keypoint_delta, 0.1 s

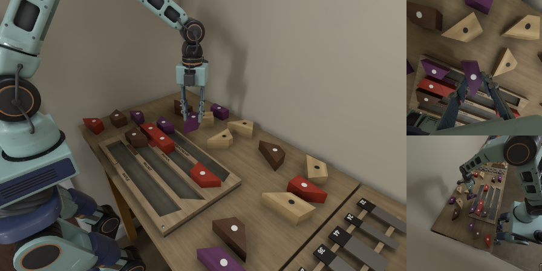R -47 424 734, -4 100 -4, 98 3 -20, 39. Base. Camera 537, -1 57 82, 100 3 0

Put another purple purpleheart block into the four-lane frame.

R478499495506499477489501517 B500500500
